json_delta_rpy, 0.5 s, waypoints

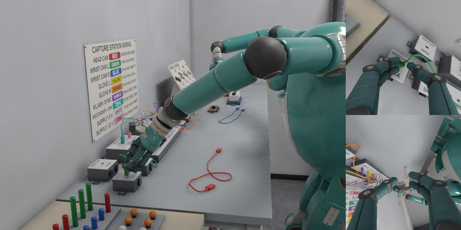R 415 -308 1005, -12 74 -67, -97 7 25, 23, tips 0 -21 145, 12 19 147, -12 19 147. L 598 396 879, 67 -1 -74, 38 -85 36, 14, tips 0 16 145, 12 -14 146, -12 -16 146. Base. Camera 201 1360 1275, 25 -94 -24, -97 -25 -3

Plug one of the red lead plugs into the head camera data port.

{"right": {"thumb": {"thumb_x": 0.0, "thumb_y": 0.7, "thumb_z": -0.7}, "index": {"index_x": 0.0, "index_y": -0.1, "index_z": 0.0}, "middle": {"middle_x": 0.0, "middle_y": 0.3, "middle_z": 0.1}}, "left": {"position": {"x": -0.1, "y": 0.1, "z": -0.1}, "grip": 0.00, "thumb": {"thumb_x": 0.0, "thumb_y": -8.1, "thumb_z": 0.0}, "index": {"index_x": 0.0, "index_y": 4.8, "index_z": 0.3}, "middle": {"middle_x": 0.0, "middle_y": 7.9, "middle_z": 0.1}}}
